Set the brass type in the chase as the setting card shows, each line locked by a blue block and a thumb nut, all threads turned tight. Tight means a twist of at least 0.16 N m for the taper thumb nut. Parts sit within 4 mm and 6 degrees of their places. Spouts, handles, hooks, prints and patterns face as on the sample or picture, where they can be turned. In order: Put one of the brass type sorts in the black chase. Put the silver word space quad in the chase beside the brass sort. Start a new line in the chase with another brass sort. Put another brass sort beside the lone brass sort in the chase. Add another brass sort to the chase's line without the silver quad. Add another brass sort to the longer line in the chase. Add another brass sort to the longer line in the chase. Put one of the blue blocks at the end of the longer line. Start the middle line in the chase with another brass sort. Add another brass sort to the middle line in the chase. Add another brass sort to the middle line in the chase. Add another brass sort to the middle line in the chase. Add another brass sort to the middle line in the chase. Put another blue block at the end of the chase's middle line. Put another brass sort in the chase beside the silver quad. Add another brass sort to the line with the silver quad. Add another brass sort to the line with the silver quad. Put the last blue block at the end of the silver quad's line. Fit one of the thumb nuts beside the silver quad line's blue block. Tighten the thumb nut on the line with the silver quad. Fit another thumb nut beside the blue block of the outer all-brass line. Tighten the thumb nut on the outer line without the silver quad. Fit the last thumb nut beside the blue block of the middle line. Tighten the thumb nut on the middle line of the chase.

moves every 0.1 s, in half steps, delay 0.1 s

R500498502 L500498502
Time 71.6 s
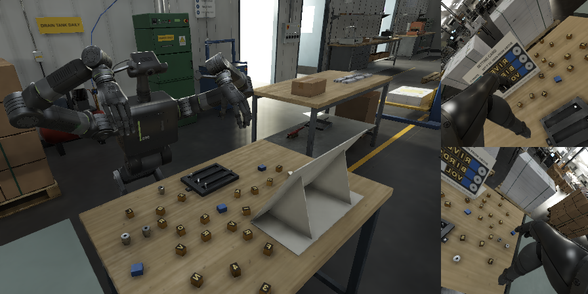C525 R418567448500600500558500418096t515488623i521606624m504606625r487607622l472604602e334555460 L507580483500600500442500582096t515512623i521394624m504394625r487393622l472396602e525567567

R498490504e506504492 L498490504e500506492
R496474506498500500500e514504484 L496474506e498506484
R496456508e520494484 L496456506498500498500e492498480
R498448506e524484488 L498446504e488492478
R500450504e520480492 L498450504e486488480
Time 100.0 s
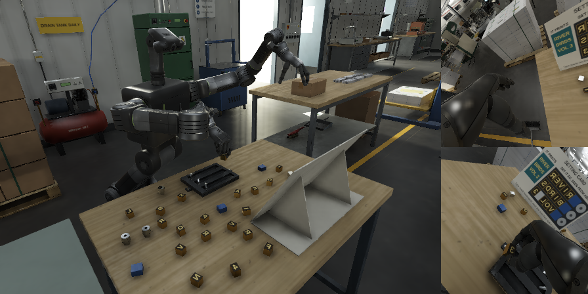C525 R496631514501600501581500442011t515528624i515564625m507544563r490542556l478542551e474569451 L582561555500600500413500549096t515512623i521394624m504394625r487393622l472396602e533563620

R464512495498532500500e515474536
R478516498500518502500e508486524
R488510498500508502500e504494512
hold
hold
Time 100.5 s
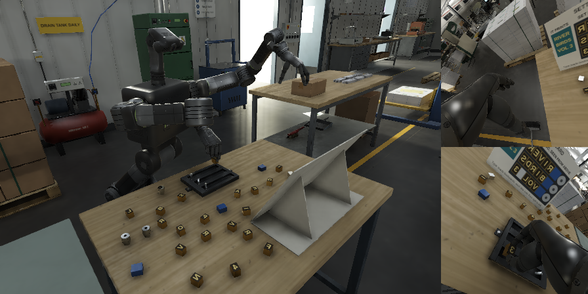C525 R488634513500600500563499422011t515528624i515564625m507545563r490543556l478542551e478563459 L582561555500600500413500549096t515512623i521394624m504394625r487393622l472396602e533563620

hold
R500502498500502500500
R500508498
R500516498
R498522498
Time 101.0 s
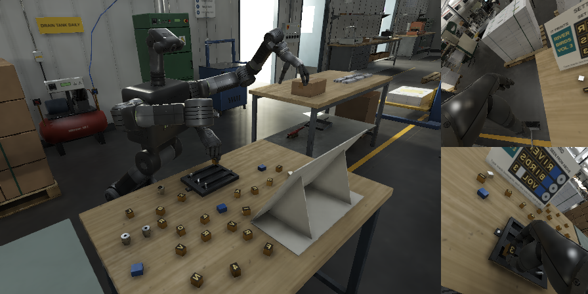C525 R488636513500600500562500422011t515528624i515564625m507545563r490543556l478542551e478564459 L582561555500600500413500549096t515512623i521394624m504394625r487393622l472396602e533563620

R498522500
R500518502e504528502
R500514502
R500510500
R498504500
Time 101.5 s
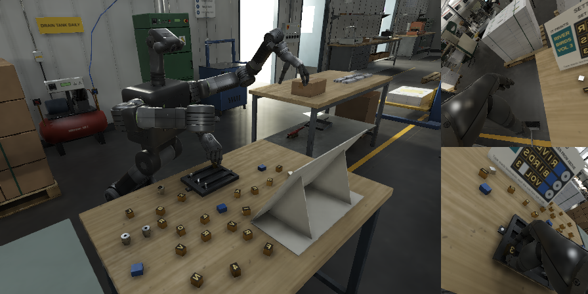C525 R489641513500600499562500422011t515528624i515564625m507545563r490543556l478542551e479569460 L582561555500600500413500549096t515512623i521394624m504394625r487393622l472396602e533563620

hold
hold
Rt501510497i501491497
Rt500503499i500497499
Rt500499500i500501500
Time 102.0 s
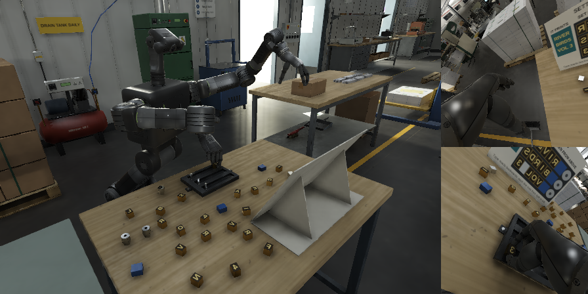C525 R489642513500600500562500422011t515528624i515564625m507545563r490543556l478542551e479569460 L582561555500600500413500549096t515512623i521394624m504394625r487393622l472396602e533563620

Rt500499500i500501500
Rt500498500i500501500
R498494498t500498500i500502500
R498486498t500495500i500506500m500500502r500499501l500499501
R500474498t500495500i500507500m500499506r500499502
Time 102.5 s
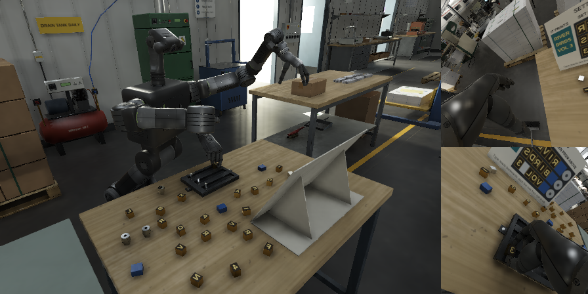C525 R489641513500600500562500422015t515525624i515566625m507545563r490543556l478542551e479569460 L582561555500600500413500549096t515512623i521394624m504394625r487393622l472396602e533563620

R510460496502504498500m500498507r500498506l501498505e492452498
R524452492502506498500m499499507r500499505l501499504e488436494
R546458485502510496500m499500505l501498504e486454486
R568472479504514494500r500500502l501499503e488484482
R590484476506518490500m500501502r500500502e492496486
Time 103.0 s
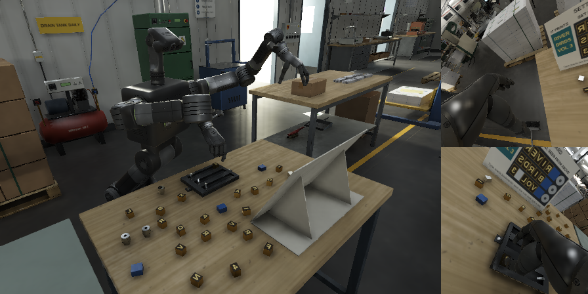C525 R495632511502600501559499419023t515520624i515573625m506543572r490541561l478539556e476559458 L582561555500600500413500549096t515512623i521394624m504394625r487393622l472396602e533563620

R605492470506520490500r500500502e496504490
R609498470506522488500r500500502l500500502e502510500
R609498470506522488500r500500502
R609498470506520488500r500500502
R611500470506522486500
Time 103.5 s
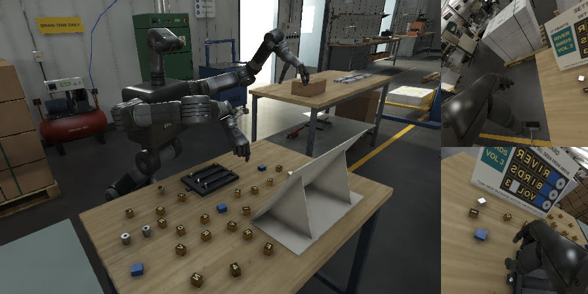C525 R523630504511599505543500410023t515520624i515574625m506544574r490541565l479538559e476560456 L582561555500600500413500549096t515512623i521394624m504394625r487393622l472396602e533563620

R611500470504522486500e519540528
R609498472502522486500e519564530
R607500472502520486500e521578540
R598504474502520488500e521570554
R584516478502518488500e519552560
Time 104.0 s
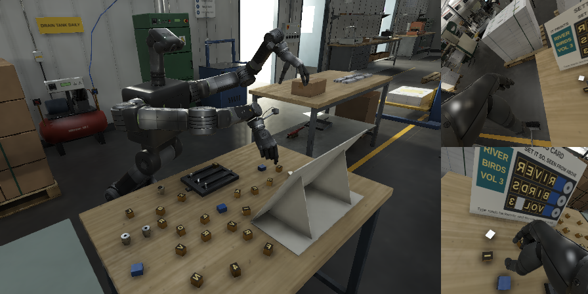C525 R556630495523597505522500403023t515520624i515574625m506544574r490541566l479539559e481576466 L582561555500600500413500549096t515512623i521394624m504394625r487393622l472396602e533563620

R564530483502514490500
R540530491500508492500
R520528494
R506516498
hold
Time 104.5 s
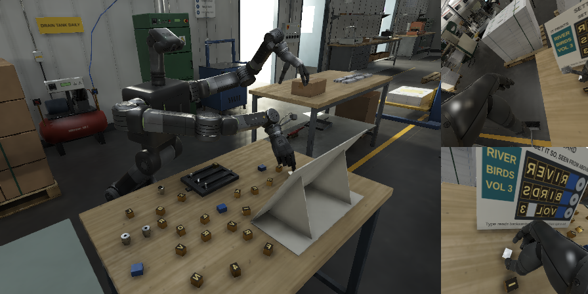C525 R570636491529596504513500401023t515520624i515574625m506544574r490541566l479539559e483582475 L582561555500600500413500549096t515512623i521394624m504394625r487393622l472396602e533563620

hold
hold
hold
R498514502t500502500i500498500
R498528504t500504500i500496500e500530514
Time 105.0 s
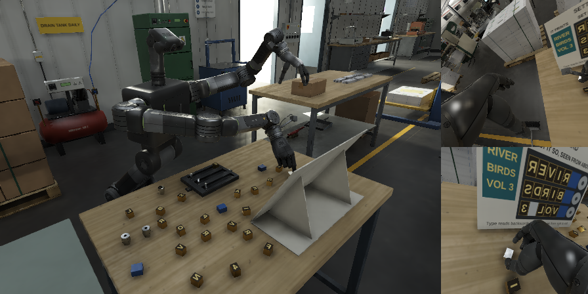C525 R570638491529596504514500401023t515520624i515574625m506544574r490541566l479539559e483583475 L582561555500600500413500549096t515512623i521394624m504394625r487393622l472396602e533563620

R496532502i500496500e498534512
R496526500t500504500i500496500
R496514500t500503500i500496500
Rt500503500i500496500
Rt500503500i500496500
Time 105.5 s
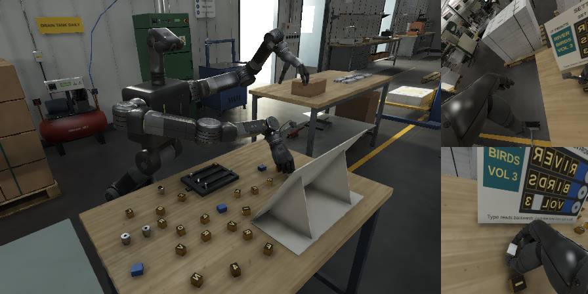C525 R570644492529596504514500401015t515526624i515568625m506544574r490541566l479539559e483589477 L582561555500600500413500549096t515512623i521394624m504394625r487393622l472396602e533563620

R498498498t500503500i500496500
Rt500504500i500495500
Ri500496499
Rt501509498i501491497m500500497r500500497l501501498
Rt501513496i502487496
R496496500t501513496m500500497r500500497l501500497
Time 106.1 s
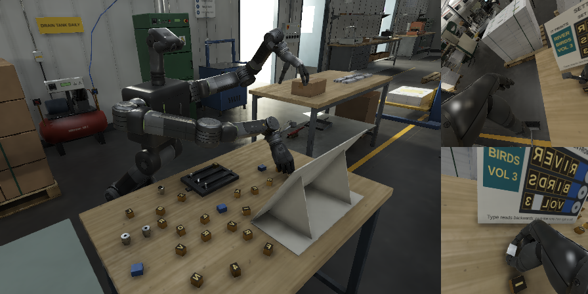C525 R570644492529596504514500401011t515528625i515565625m506544573r490541565l479539559e483589477 L582561555500600500413500549096t515512623i521394624m504394625r487393622l472396602e533563620

R496484500t501515496i502486496m500500497r500500497l501500497
R496468498t501514496m500500497
R490450500500492500500m500500497r500500497l500500498
R482438502500480500500m500500497r500501497l500500498
R468440503500460500500e479468420
